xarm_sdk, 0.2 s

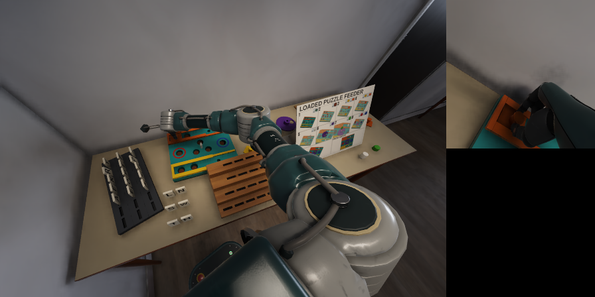R 693 -142 59, 1 0 -100, 95 -31 1, 7, tips 15 32 124, 15 62 126, 7 45 63, -10 43 56, -22 42 51. Base. Head -34 54. Camera 116 -45 690, 48 -33 -82, -57 -82 0
arm.set_servo_cartesian([693.2, -142.0, 58.6, 179.3, 0.0, 72.0])
arm.set_gripper_position(61)
arm.move_thumb(14.8, 31.8, 123.9)
arm.move_index(15.4, 61.8, 125.5)
arm.move_middle(6.7, 45.5, 62.6)
arm.move_ring(-10.0, 43.2, 55.6)
arm.move_little(-22.0, 41.9, 50.9)
base.move(0.0, 0.0, 0.0)
head.move(-34.5, 54.5)

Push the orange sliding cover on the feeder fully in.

arm.set_servo_cartesian([693.6, -138.4, 58.8, 179.5, -0.1, 72.1])
arm.set_gripper_position(0)
arm.move_thumb(15.3, 37.3, 122.4)
arm.move_index(15.9, 55.3, 123.5)
arm.move_middle(6.7, 44.6, 63.3)
arm.move_ring(-10.3, 42.6, 55.7)
arm.move_little(-21.5, 41.7, 51.1)
base.move(0.0, -0.1, 0.0)
head.move(-34.4, 54.5)
